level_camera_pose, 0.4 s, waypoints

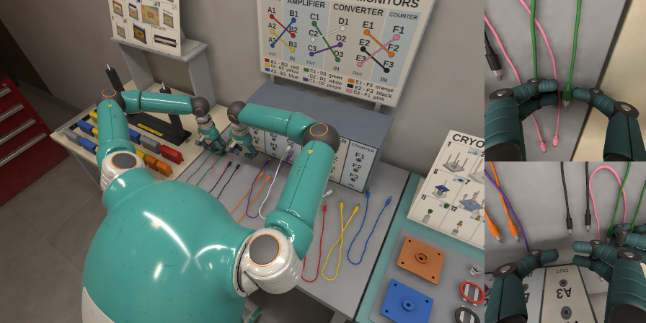R -76 805 767, -3 99 15, -84 -11 53, 18, tips 0 -18 130, 12 17 130, -12 18 131. L -200 864 850, 7 100 -1, -87 6 49, 19, tips 0 19 130, 12 -17 131, -12 -17 131. Base. Camera 868, -7 74 67, 100 10 0
R481701442497599515416489553018t500500500i500500500m500500500 L450716463507600499413506549019t500500500i500500500m500500500 B500500500

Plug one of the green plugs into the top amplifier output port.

L446716465507600499413506549019
